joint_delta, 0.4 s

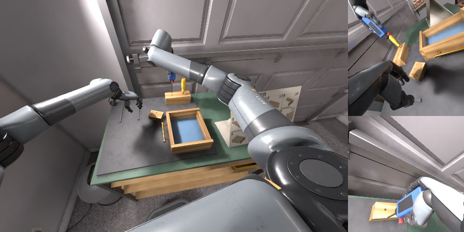R joints 73 40 -57 70 40 -91 78, 755 -221 282, 1 -3 -100, 76 -64 3, 34, tips 0 22 121, 25 67 124, 6 78 124, -14 68 121. L joints 75 41 -76 74 104 -46 -29, 674 30 136, 1 -1 -100, -36 93 -1, 36, tips 17 -20 123, 26 -73 125, 6 -73 124, -15 -73 121. Torso joints 721. Base. Camera 125 -26 633, 62 -22 -75, -33 -94 0

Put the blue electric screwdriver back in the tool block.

R533428471326502583452485t515545482i498477491m500485496r501495499 L500502500503499501502499t500500500i500499500m500500500r500501500 B500500500
